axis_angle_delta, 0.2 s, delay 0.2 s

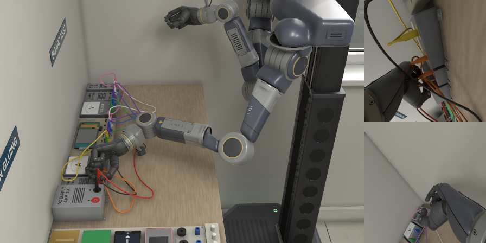R 434 -195 332, 89 19 -42, 21 -98 0, 10, tips 18 29 107, 18 65 108, 7 43 74, -10 40 66, -21 39 59. L 641 358 61, 19 92 -36, -98 20 1, 0, tips 18 -37 107, 18 -56 109, 7 -45 63, -10 -43 56, -22 -42 51. Base. Camera 432 1468 999, -3 -83 -55, -100 3 1

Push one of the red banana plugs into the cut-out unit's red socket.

right position: 0.1 0.0 -0.1; rotation: -0.76 0.64 -0.03 0.1; thumb: 0.0 0.0 0.0; index: 0.0 0.0 0.0; middle: 0.0 0.0 0.0; little: 0.0 0.0 -0.1
left position: -0.1 0.0 -0.6; rotation: 0.87 0.34 0.35 0.5; gripper: 0.0; thumb: 0.2 -1.5 -0.8; index: 0.3 1.4 -0.9; ring: 0.0 0.1 0.0; little: 0.0 0.0 0.0
base: 0.0 0.0 0.0
